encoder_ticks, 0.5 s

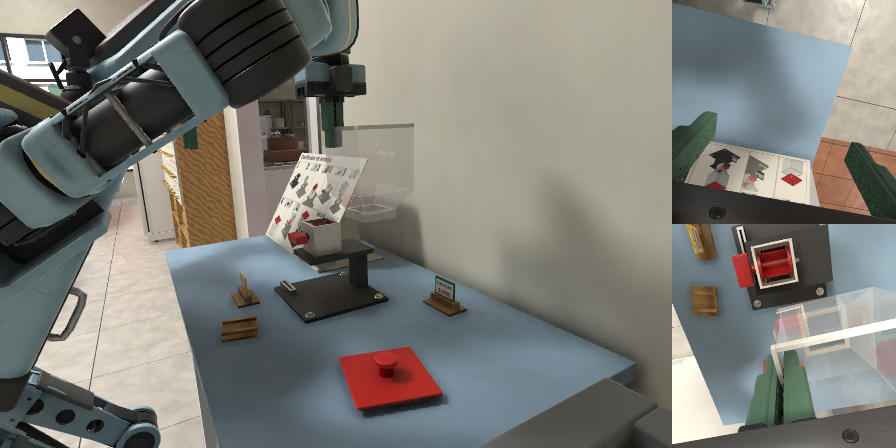R joints 152 38 -91 88 -66 108 -39, 509 -221 319, 0 -1 -100, 100 4 0, 3. L joints 22 127 44 124 -42 92 -128, 333 276 314, 0 0 -100, 0 100 0, 110. Torso joints 348. Base. Camera 207 -829 338, 43 87 -24, 89 -45 -4
3774,2485,1008,3055,1296,3279,1604,3,2303,3495,2545,3455,1565,3092,593,110,348,0,0,2048

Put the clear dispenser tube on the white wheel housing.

3795,2375,1027,3115,1362,3226,1796,0,2304,3495,2546,3454,1566,3093,593,110,348,0,0,2048
